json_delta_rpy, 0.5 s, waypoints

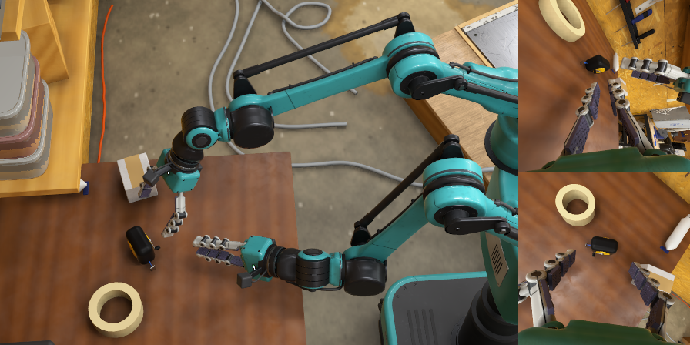R 852 -38 133, 44 23 -87, 45 -89 0, 100. L 753 33 98, 86 -40 -32, 18 -34 92, 18. Camera 632 862 1728, 0 -53 -85, -100 5 -3

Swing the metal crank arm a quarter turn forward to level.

{"right": {"position": {"x": 1.0, "y": 0.1, "z": -0.7}, "rotation": {"roll": 0.0, "pitch": 0.2, "yaw": 0.0}}, "left": {"position": {"x": 1.6, "y": 0.2, "z": -0.7}, "rotation": {"roll": 0.0, "pitch": 0.0, "yaw": -0.1}}}
